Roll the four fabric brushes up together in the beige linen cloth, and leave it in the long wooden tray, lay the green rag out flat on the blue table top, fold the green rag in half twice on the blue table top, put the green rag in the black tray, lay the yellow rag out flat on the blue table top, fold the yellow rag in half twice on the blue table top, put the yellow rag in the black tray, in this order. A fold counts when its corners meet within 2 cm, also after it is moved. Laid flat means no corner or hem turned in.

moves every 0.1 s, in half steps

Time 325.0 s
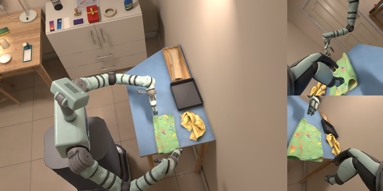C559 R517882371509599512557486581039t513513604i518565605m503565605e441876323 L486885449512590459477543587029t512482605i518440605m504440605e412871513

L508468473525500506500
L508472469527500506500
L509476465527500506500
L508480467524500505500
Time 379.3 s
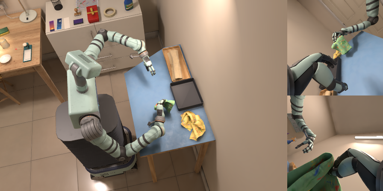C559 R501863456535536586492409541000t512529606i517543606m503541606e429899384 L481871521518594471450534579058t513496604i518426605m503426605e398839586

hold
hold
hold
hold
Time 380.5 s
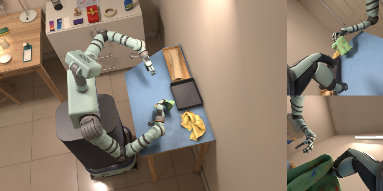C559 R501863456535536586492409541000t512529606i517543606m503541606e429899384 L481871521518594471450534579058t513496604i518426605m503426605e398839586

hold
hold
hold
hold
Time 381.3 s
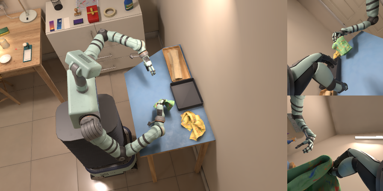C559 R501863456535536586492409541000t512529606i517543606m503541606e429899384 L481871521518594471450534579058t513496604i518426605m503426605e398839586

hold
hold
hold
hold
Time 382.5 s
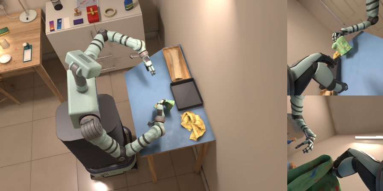C559 R501863456535536586492409541000t512529606i517543606m503541606e429899384 L481871521519594471450534579058t513496604i518426605m503426605e398839586

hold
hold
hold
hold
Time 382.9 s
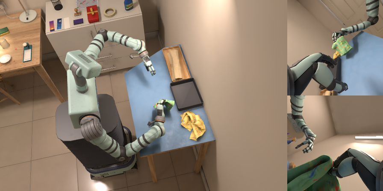C559 R501863456535536586492409541000t512529606i517543606m503541606e429899384 L481871521519594471450534579058t513496604i518426605m503426605e398839586

R505494506 L501496498500496500500
R512490516498500499500 L501496498500492500500
R518488522496500499500 L502498501500488500500
R523486528 L504498501500486500500
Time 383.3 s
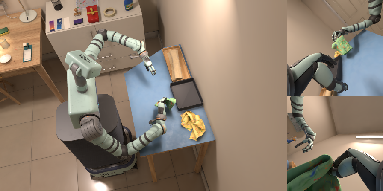C559 R503862459535537586492410542000t512529606i517543606m503541606e433897386 L482871521520594472446534577058t513496604i518426605m503426605e398838586

R524484531496500499500 L504498499500484500500
R526484531 L504496499500484500500
R526486531496502499500 L504496499500484500500
R526488531496502499500 L504496499500484500500
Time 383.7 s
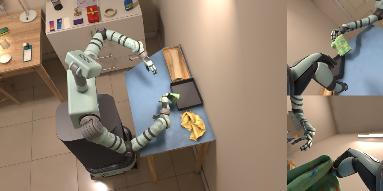C559 R510859467535540585491411545000t512529606i517543606m503541606e440894391 L484871522523594474436534569058t513496604i518426605m503426605e397836587

R526488531496502499500 L504496499501482498500
R526488531496500499500 L504498499501482498500
R526490531496500501500 L504496499500484500500
R528492532496500501500e533474516 L504496499502484501500
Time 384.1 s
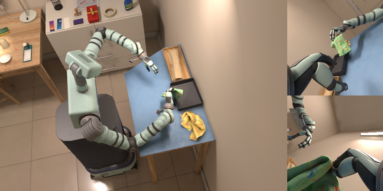C559 R516858473535542584491412547000t512529606i517543606m503541606e447889396 L485871522526594477429535561058t513496604i518426605m503426605e397833587

R528494532496500499500e532472510 L504496499502484501500
R526496529496502499500e531474516 L504498499500484500500
R526496531496502499500e526474523 L505498497500484500500
R526496531496500499500e529470522 L504496499500484500500e507504498
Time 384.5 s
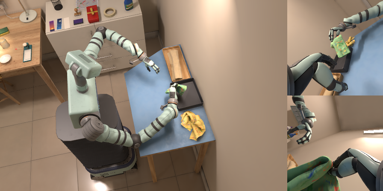C559 R522857481535544582491414550000t512529606i517543606m503541606e454883399 L487871523528594481422534552058t513496604i518426605m503426605e397834587

R528496532496500499500e530468518 L504496499500484500500
R528496532496502499500e529468522 L505498497500482500500
R526498531496502499500e526466523 L505496497501482498500
R528496530496500499500e526460523 L504496499501484498500
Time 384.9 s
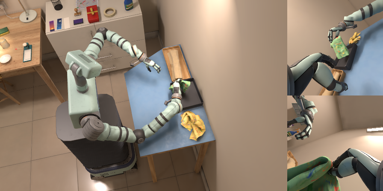C559 R530857490536546581490416553000t512529606i517543606m503541606e460876404 L488871523531594485415534540058t513496604i518426605m503426605e398836586

R528496530496500499500e526460531 L504496499500484500500
R526496529496502499500 L505496497500484500500
R525496529496502499500 L504496499500484500500
R521496526 L504496499500486500500
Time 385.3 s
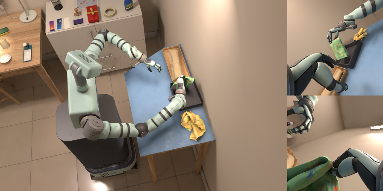C559 R536858496536548580490417555000t512529606i517543606m503541606e465868411 L490871524532594489411534530058t513496604i518426605m503426605e400839585

R517496518498500499500 L503496499503490499500
R511496512 L501496498503492499500
R505496506498502499500 L499496496500496500500
hold
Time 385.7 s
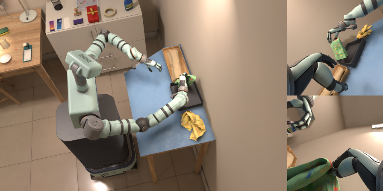C559 R540858501536549579489418556000t512529606i517543606m503541606e466863416 L491871524533594491409534524058t513496604i518426605m503426605e402840585

L499498497
hold
hold
hold
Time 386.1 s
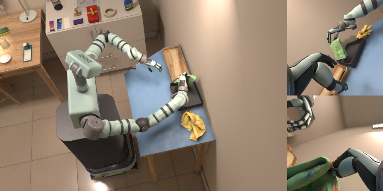C559 R540858501537550579490418556000t512529606i517543606m503541606e466863416 L491871524533594491409534524058t513496604i518426605m503426605e402841585

hold
R495496494
hold
hold
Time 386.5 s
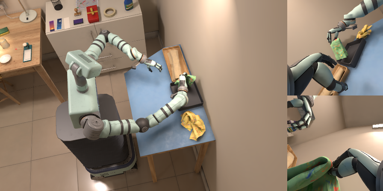C559 R539858501537550579490418556000t512529606i517543606m503541606e466863415 L491871524533594491409534524058t513496604i518426605m503426605e402841585

hold
hold
hold
hold
hold
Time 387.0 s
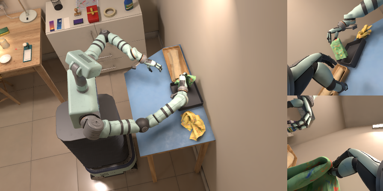C559 R539858501537550579490418556000t512529606i517543606m503541606e466863415 L491871524533594491409534524058t513496604i518426605m503426605e402841585

hold
hold
R497500501
R496506505
R496510507
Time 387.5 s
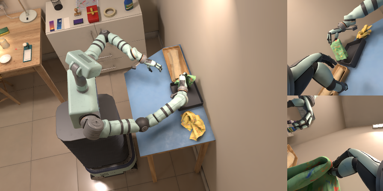C559 R539859502536550579490418556000t512529606i517543606m503541606e466863416 L491871524533594491409534524058t513496604i518426605m503426605e402841585

R496514507
R496516505
R495516503
R496516501
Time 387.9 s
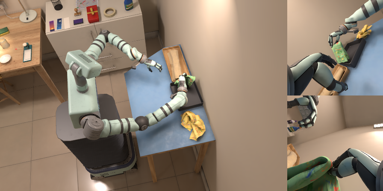C559 R539864503537550579490418556000t512529606i517543606m503541606e465863419 L491871524533594491409534524058t513496604i518426605m503426605e402841585

R496518499
R497520495
R499520491
R499518489
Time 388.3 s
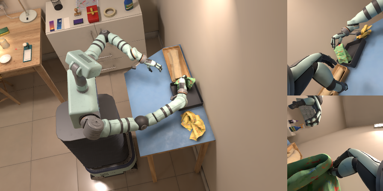C559 R539869503537550579490418556000t512529606i517543606m503541606e464864420 L491871524533594491409534524058t513496604i518426605m503426605e402841585

R497516489
R498514487
R498510485
R499508483498500499500
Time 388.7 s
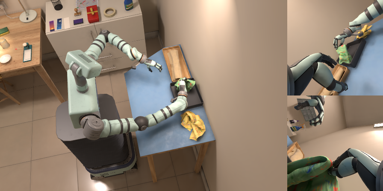C559 R540873500537550579490418556000t512529606i517543606m503541606e464865419 L491871524533594491409534524058t513496604i518426605m503426605e402841585

R500508481
R500508479496500499500
R501506475496500501500
R500502475496500501500
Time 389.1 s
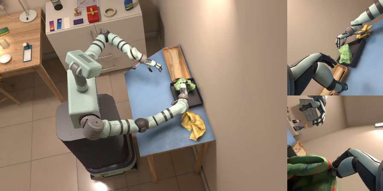C559 R541875497537552578489420558000t512529606i517543606m503541606e464866417 L491871524533594491409534524058t513496604i518426605m503426605e402841585

R499502477496500499500
R500500481
R500496485498500499500
R499496491
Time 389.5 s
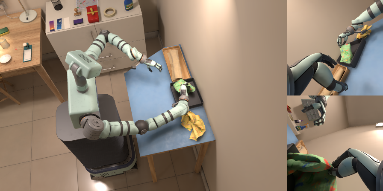C559 R541876493537553576489421561000t512529606i517543606m503541606e464867414 L491871524533594491409534524058t513496604i518426605m503426605e402841585

hold
R497496497
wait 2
R497494497
R497488497
R497480497502500501500
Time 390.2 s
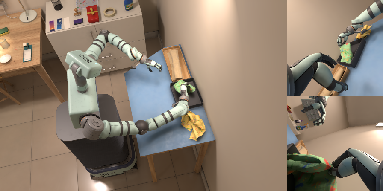C559 R541875492537553576489421561000t512529606i517543606m503541606e464867414 L491871524533594491409534524058t513496604i518426605m503426605e402841585

R497472497504500501500
R496468499504500499500
R496466499504500499500
R496466499506500502500
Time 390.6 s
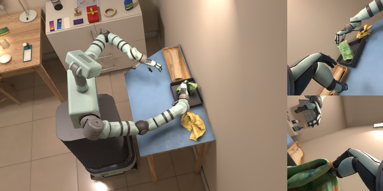C559 R541869493537551578489419558000t512529606i517543606m503541606e465867413 L491871524533594491409534524058t513496604i518426605m503426605e402841585

R496466499508500500500
R496466501508500500500
R494466505508500500500
R495464509510500501500
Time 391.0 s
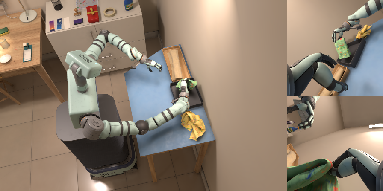C559 R541862494536547580490416554000t512529606i517543606m503541606e465866413 L491871524533594491409534524058t513496604i518426605m503426605e402841585

R494466513512500502500
R493468517512500502500
R492474518512500502500
R493480521512500502500
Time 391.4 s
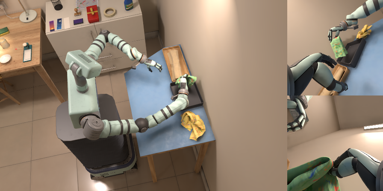C559 R540856498535540584491412546000t512529606i517543606m503541606e465865417 L491871524533594491409534524058t513496604i518426605m503426605e402841585

R493486523510500501500
R493494523508500502500
R491498522508500502500
R490498524508500500500
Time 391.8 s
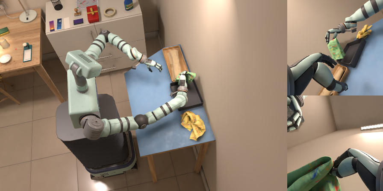C559 R539855504534535587493409540000t512529606i517543606m503541606e464863422 L491871524533594491409534524058t513496604i518426605m503426605e402841585

R492498527506500500500
R491500529506500502500
R490502526506500502500e504474520
R490504524504502501500e507472517
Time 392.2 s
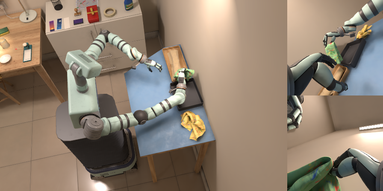C559 R538855511534531589493407535000t512529606i517543606m503541606e464859428 L491871524533594491409534524058t513496604i518426605m503426605e402841585

R494502519502502501500e507468517
R492500512502500501500e507470517
R492500504e505480512
Re503490505
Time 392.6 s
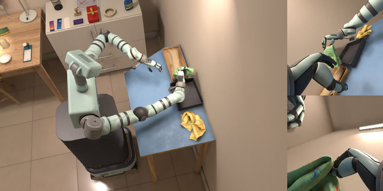C559 R537857515534530589494406534000t512529606i517543606m503541606e464854430 L491871524533594491409534524058t513496604i518426605m503426605e402840585

hold
R495494494
hold
hold
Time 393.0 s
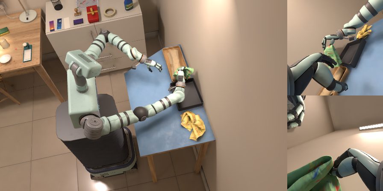C559 R537857515534530589494406534000t512529606i517543606m503541606e464854430 L491871524533594491409534524058t513496604i518426605m503426605e402840585

hold
hold
hold
R494494494
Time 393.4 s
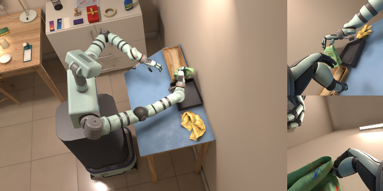C559 R537857515534530589494406534000t512529606i517543606m503541606e464854430 L491871524533594491409534524058t513496604i518426605m503426605e402840585

hold
hold
R493494496503500499500
hold
